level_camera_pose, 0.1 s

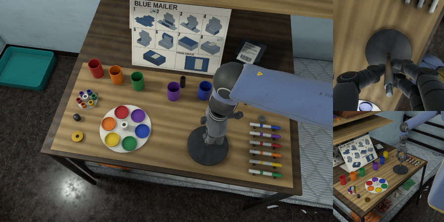R 148 880 337, 0 100 0, 10 0 -99, 0, tips 0 -14 176, 15 13 178, -15 2 175. Base. Camera 1797, -1 90 44, 100 1 0
R537720334500600500510500401000t500500500i500500500m500500500 B500500500

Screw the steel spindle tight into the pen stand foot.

R537720335500600500470500405000t500510496i500491497
